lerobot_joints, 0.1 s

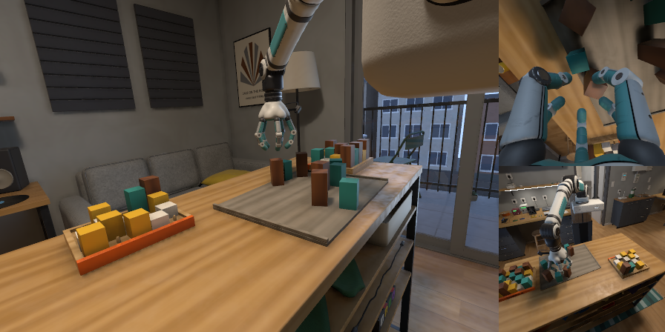R joints 21 69 46 0 64 -135, 746 -260 142, 2 0 -100, -41 91 -1, 62, tips 0 -39 146, 37 -12 146, 23 32 146, -23 32 146, -37 -12 147. Torso joints 830. Base. Camera 122 285 257, 81 -55 -22, -58 -81 -8
{"j1.pos": 20.9, "j2.pos": 69.5, "j3.pos": 45.5, "j4.pos": 0.4, "j5.pos": 63.9, "j6.pos": -135.2, "grip.pos": 39, "thumb_x.pos": 0.0, "thumb_y.pos": -38.6, "thumb_z.pos": 146.4, "index_x.pos": 37.3, "index_y.pos": -11.9, "index_z.pos": 146.4, "middle_x.pos": 22.8, "middle_y.pos": 32.0, "middle_z.pos": 146.2, "ring_x.pos": -23.3, "ring_y.pos": 31.6, "ring_z.pos": 146.3, "little_x.pos": -36.9, "little_y.pos": -12.0, "little_z.pos": 146.5, "t1.pos": 830.5, "forward.pos": 0.0, "left.pos": 0.0, "turn_left.pos": 0.0}

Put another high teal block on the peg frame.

{"j1.pos": 23.3, "j2.pos": 75.8, "j3.pos": 37.5, "j4.pos": 0.2, "j5.pos": 65.8, "j6.pos": -136.2, "grip.pos": 39, "thumb_x.pos": 0.0, "thumb_y.pos": -38.6, "thumb_z.pos": 146.3, "index_x.pos": 37.4, "index_y.pos": -12.0, "index_z.pos": 146.4, "middle_x.pos": 22.9, "middle_y.pos": 32.0, "middle_z.pos": 146.1, "ring_x.pos": -23.4, "ring_y.pos": 31.8, "ring_z.pos": 146.3, "little_x.pos": -36.9, "little_y.pos": -12.0, "little_z.pos": 146.4, "t1.pos": 830.5, "forward.pos": 0.0, "left.pos": 0.0, "turn_left.pos": 0.0}
